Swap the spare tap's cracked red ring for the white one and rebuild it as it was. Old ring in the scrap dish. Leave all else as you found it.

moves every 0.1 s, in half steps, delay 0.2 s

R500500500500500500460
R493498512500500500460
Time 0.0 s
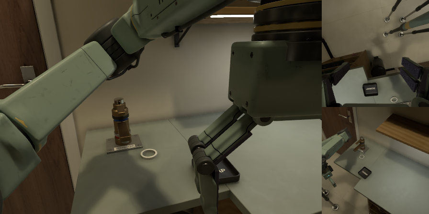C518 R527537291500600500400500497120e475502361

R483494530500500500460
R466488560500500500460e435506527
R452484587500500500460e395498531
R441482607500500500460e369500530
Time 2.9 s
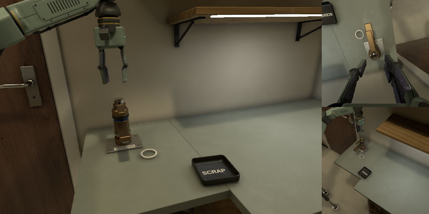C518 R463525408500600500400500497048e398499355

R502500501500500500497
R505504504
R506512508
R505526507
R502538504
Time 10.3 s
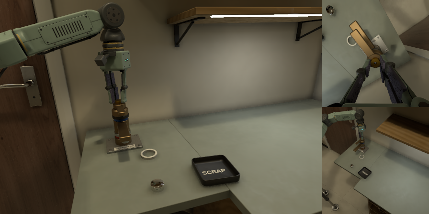C518 R464542409500600500406500533024e395508357

R500502500500402500500
R500502500500376500500
R501502498500372500500
R501502498500372500500
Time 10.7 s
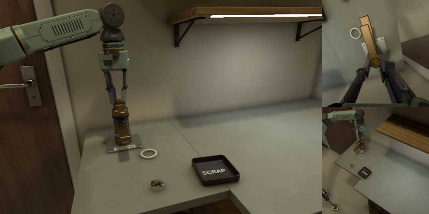C518 R463542409500600500401500490024e395506356

R501502498500372500500
R503502500501374498500
R503502500501374498500e501484493
R503502500500372500500e501490496
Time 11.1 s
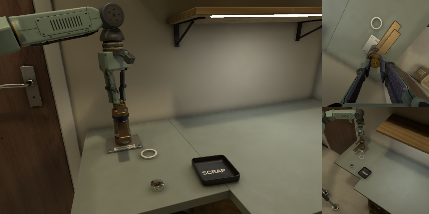C518 R463542409500600500446500416024e395499353

R503502500500372500500e499504502
R504502501502374501500e500500500
R503502503503372500500e500506503
R503502503503372500500e501498498
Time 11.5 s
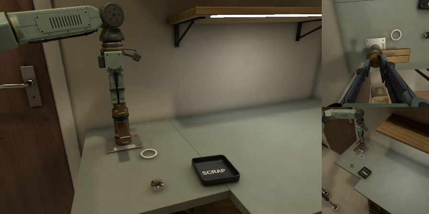C518 R463541409500600499532499405024e395497352

R503502503503374500500e499504502
R503502503503374500500e500498500
R502502504502372501500e500504503
R502502504502372501500e501498498
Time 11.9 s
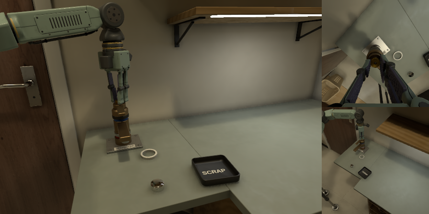C518 R463541409500600500594500466024e395497352

R502502504502374501500e500504503
R500502503502370501500e501496498
R500502503502374501500e499504502
R500502503500374500500
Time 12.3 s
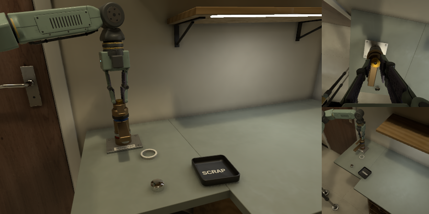C518 R464541409500600500585500553024e395497352

R500502503500378500500e499504502
R499502502502420501500e499510504
R499502502502470501500
hold
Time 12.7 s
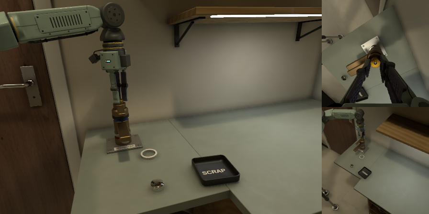C518 R464541409500600500516500599024e395496352

hold
R499502502500500500510
R499502502500500500506
hold
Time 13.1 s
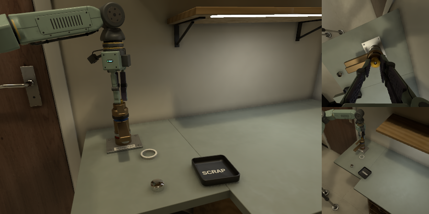C518 R464541409500600500511500599024e395498352

hold
R500500500500508500500
R500500500500542500500
R500500500500582500500
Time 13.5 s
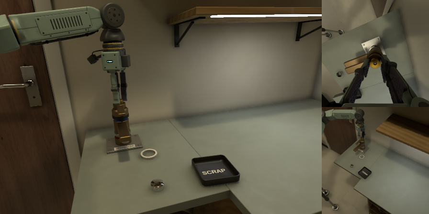C518 R464542409500600500511500599030e395498352

R500500500500610500500
R500500500500622500500
R500500500500624500500
R500500500500626500500e499518507
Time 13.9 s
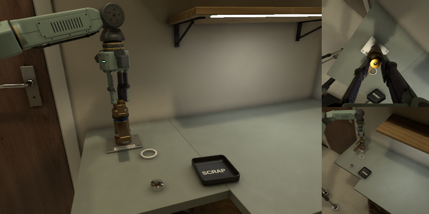C518 R464542409500600500565500576030e395502354

R500500500500628500500e500508503
R500500500500628500500
R500500500500628500500e500498500
R502500501500626500500
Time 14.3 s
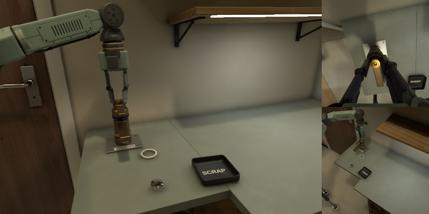C518 R463542409500600500600500497030e395505356

R500498500500628500500e500498500
R501502498500626500500e500496497
R500500500500628500500
R500500500500628500500e501494498
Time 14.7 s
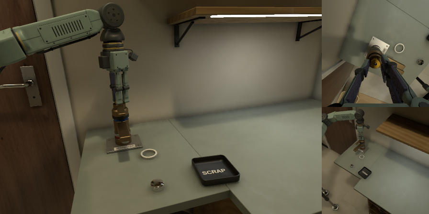C518 R464542409500600500560500420030e395507356

R500500500500628500500
R500498500500628500500e500500500
R500500500500626500500e500498500
R499500502500630500500
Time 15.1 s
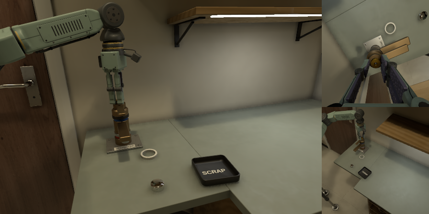C518 R464541409500600500475500403030e395506356

R500500500500628500500e500498500
R500502500500626500500e501496498
R500500500502618501500
R500500500500608500500e501496498
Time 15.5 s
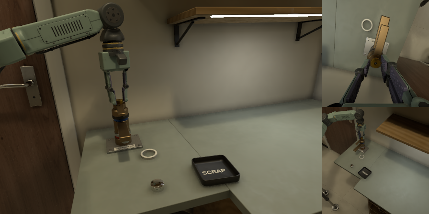C518 R464542409500600500409500459030e395507356

R500500500500578500500
R500498500500548500491
R501500498500520500500
R500502500
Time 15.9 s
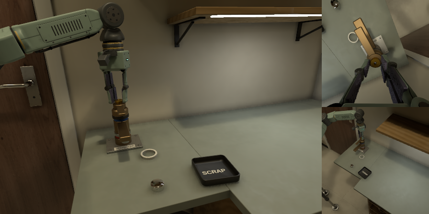C518 R464541409500600500403500524030e395505356

hold
R500500500500500500500
R500500500499500502495
R500500500499492502500e503488497
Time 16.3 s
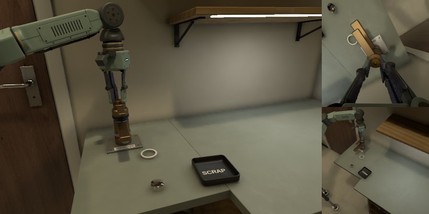C518 R464542409501600500404500529024e395506356

R500500500500450500500
R500500500500404500500
R500500500500380500500
R500500500500376500500
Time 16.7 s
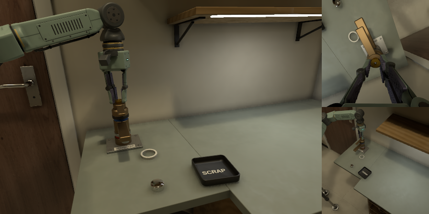C518 R464542409500600500400500507024e395504355

R500500500500374500500
R500500500500372500500e501484493
R501500498500374500500
R501500498500372500500e499504502
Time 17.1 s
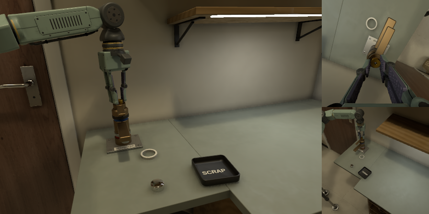C518 R463541409500600500431500427024e395498352

R503500500500374500500
R503500500500374500500e500506503
R503500500501370498500e500500500
R502500501501372498500e499506502
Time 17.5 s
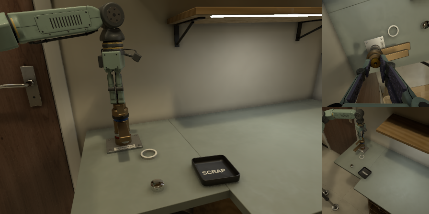C518 R463541409500600500513500401024e395497352

R502500501501372498500e500500500
R502500501500374500500e500502503
R502500501500372500500e500498500
R502500501500372500500e500502500
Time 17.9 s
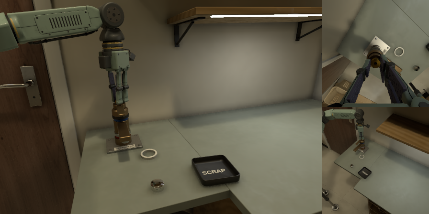C518 R463541409500600500586500449024e395497352

R502500501502372501500e501500498
R502500501502372501500e500502500
R502500501502374501500e500498500
R502500501501374498500e499502502
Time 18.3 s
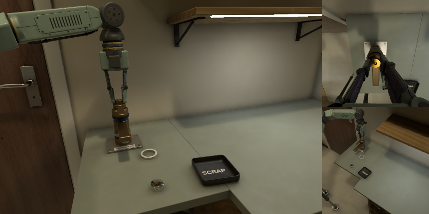C518 R463541409500600500593500536024e395497352

R502500501501372498500e500500500
R500500503500378500500
R500500503500422500500
hold
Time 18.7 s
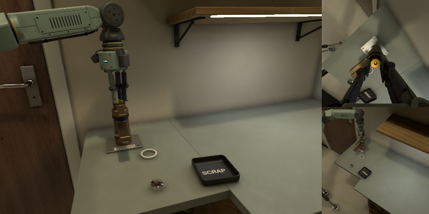C518 R464541409500600500531500595024e395497352

hold
R502500501502500501500
hold
hold
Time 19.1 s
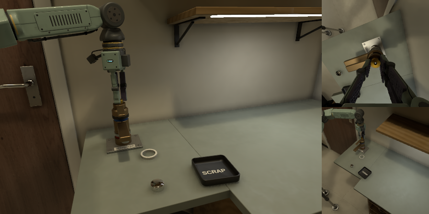C518 R464541409500600500507500600024e396495351

R499500502501500498510
R499500502501500498505
hold
R500500500
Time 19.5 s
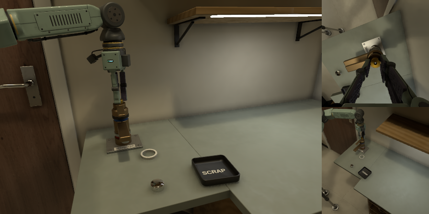C518 R464541409500600500507500600028e396495351

R500500500500508500500
R500500500500544500500
R500500500500584500500
R500500500500610500500
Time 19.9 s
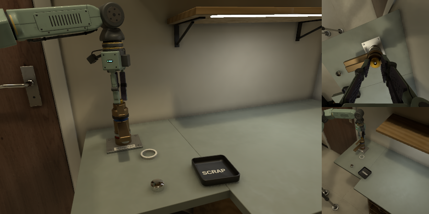C518 R464541409500600500512500599029e396495351

R500500500499624502500e498540519
R500500500499626502500
R502502501500628500500
R500500500500626500500
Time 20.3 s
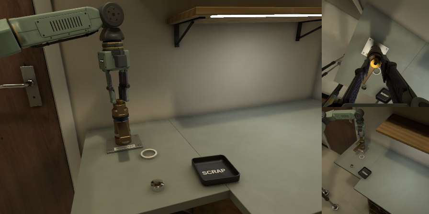C518 R463541409500600500579500562029e395501353

R500500500500628500500e499510504
R500500500500628500500
R500500500500630500500e500500500
R501502498500628500500e500494497
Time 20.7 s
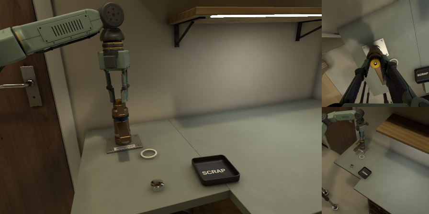C518 R463541409500600500598500478029e395506356

R500500500502628501500
R500498500500626500500e500492497
R500500500500626500500
R500500500500626500500e500500500
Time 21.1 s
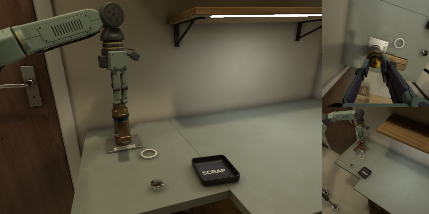C518 R464541409500600500543500410029e395506356

R500502500500628500500e500500500
R500500500500628500500
R500498500500628500500e501494498
R500500500499628502500
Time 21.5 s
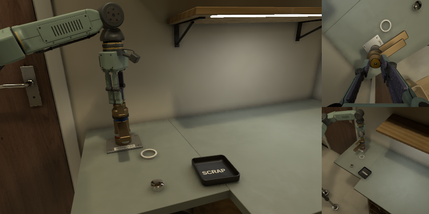C518 R463541409500600500456500410029e395506356

R500500500500626503500e502500501
R500502500500622500500e500494497
R499500502500608500500
R500498500500578500500
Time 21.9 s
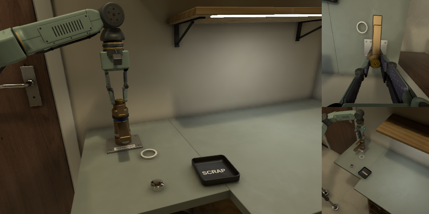C518 R464542409500600500402500478029e395507356

R503500500500546500492
R500500500500522500500
hold
hold
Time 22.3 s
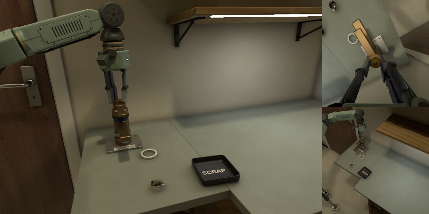C518 R464541409500600500404500527026e395507356

hold
R500500500500500500495
R500500500500492500500
R500500500500450500500
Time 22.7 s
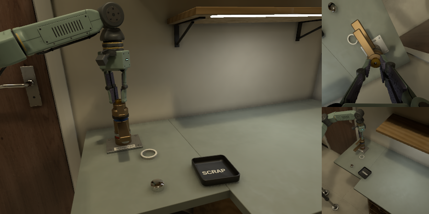C518 R464541409500600500404500528024e395507356

R500500500500404500500
R500500500500380500500
R500500500500374500500
R500500500500374500500e501462483
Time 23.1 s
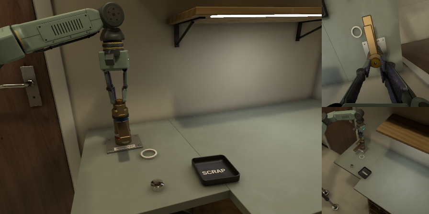C518 R464541409500600500401500483024e395505355

R501500498500374500500
R501500498500372500500e500480490
R501500498500372500500e501492496
R501500498501372498500e499506502
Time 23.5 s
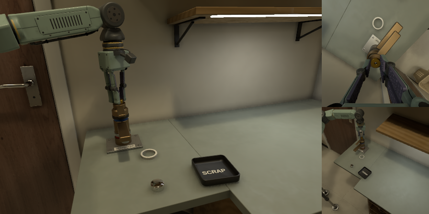C518 R463541409500600500451500413024e395498352

R501500498501372498500
R503500500501374498500e499504502
R503500500500372500500e500500500
R503500500500372500500e500500500
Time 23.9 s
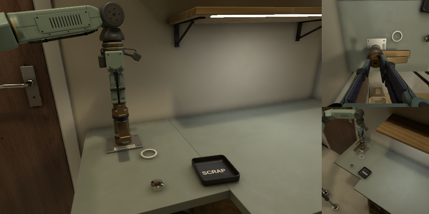C518 R463541409500600500537500407024e395497352

R503500500501372498500e500496497
R502500501501370498500e498502499
R502500501501372498500e500500500
R502500501501374498500e499502502
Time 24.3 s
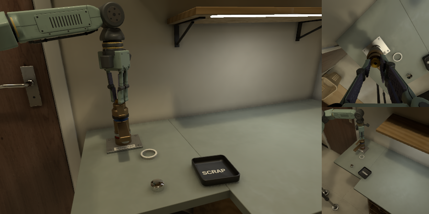C518 R463541409500600500596500472024e395496352

R502500501501374498500e499502502
R502500501501374498500e500504503
R502500501500372500500e502502501
R502500501500374500500e500502500
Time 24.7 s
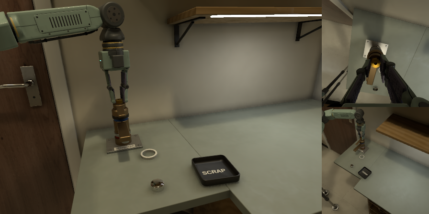C518 R463541409500600500582500558024e395497352

R500500503501380498500e499504502
R500500503500422500500
R500500503502468501500
R500500503502494501500
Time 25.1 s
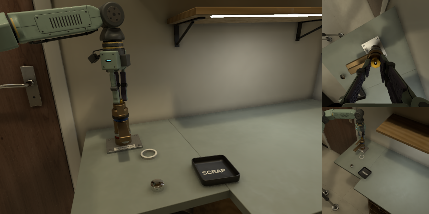C518 R464541409500600500512500599024e395497352

hold
R499500502501500498510
R499500502501500498506
hold
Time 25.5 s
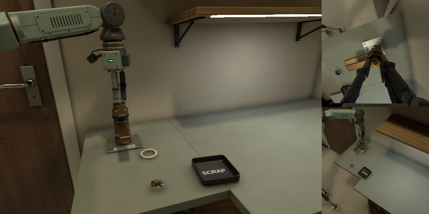C518 R464541409500600500505500600024e396497352

hold
R500500500500508500500
R500500500500546500500
R500500500500588500500
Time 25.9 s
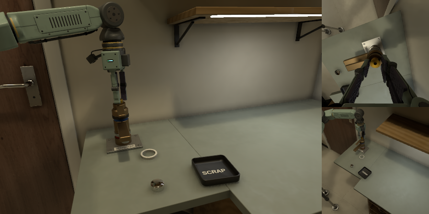C518 R463541409500600500505500600030e395497352

R500500500500614500500
R502500501502624501500e500538518
R501500498502626501500
R500502500499628502500
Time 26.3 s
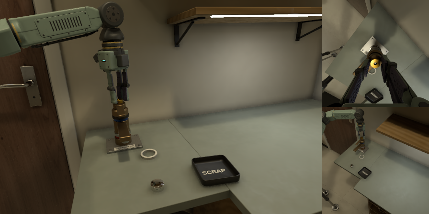C518 R463541409501600500562500579030e395501353

R500500500499626502500e502504504
R500500500500628500500
R500498500500630500500e498498499
R500502500500628500500e498500499
